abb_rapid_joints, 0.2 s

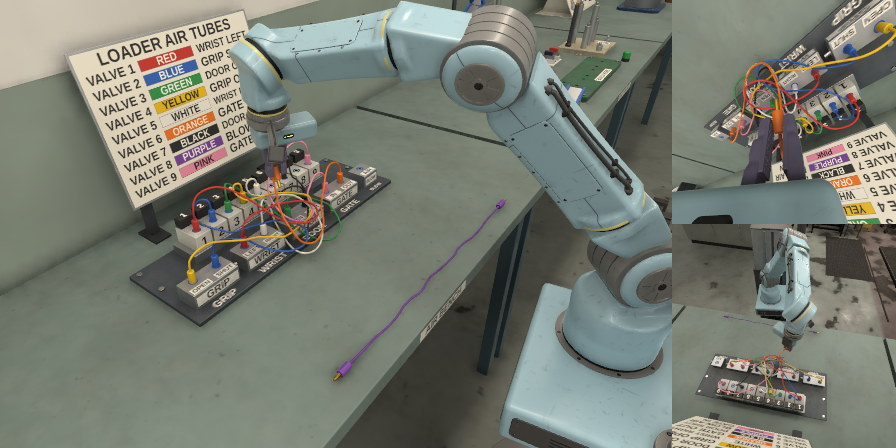R joints -31 37 -31 70 -11 87 12, 640 127 1064, 8 -7 -99, 58 81 -1, 12. Torso joints 469. Base. Camera 160 735 1472, 42 -71 -57, -87 -49 -3
MoveAbsJ [-31.1,36.5,-31.3,70.4,-11.1,87.0,12.4], vmax, fine, tool0;
g_MoveTo 11.6;
Set_torso [468.9];
Set_base [0.0,0.0,0.0];

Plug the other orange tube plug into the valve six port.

MoveAbsJ [-29.7,36.5,-32.1,72.1,-10.6,75.9,11.1], vmax, fine, tool0;
g_MoveTo 0.0;
Set_base [0.0,-0.1,0.0];
